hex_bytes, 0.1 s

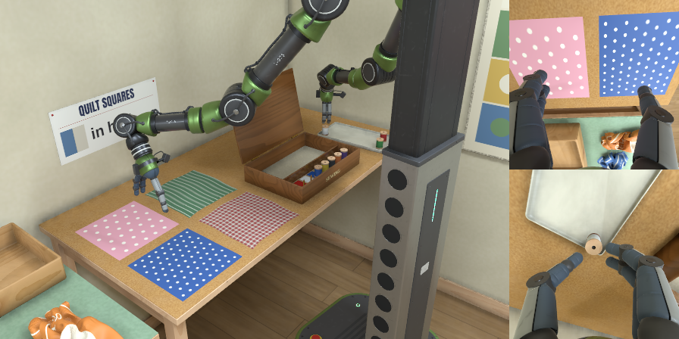R 293 878 2097, 0 100 0, -5 0 -100, 33, tips 0 -25 146, 12 25 147, -12 24 147. L -347 798 1307, 0 100 0, 67 0 -74, 126, tips 0 75 145, 12 -74 147, -12 -74 147. Base. Camera 965, -2 48 88, 100 4 0

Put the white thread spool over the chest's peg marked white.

8027FE80B800800800B8F8007D980080082280180081F800800800800800800800000800800800800800800800800800800800800
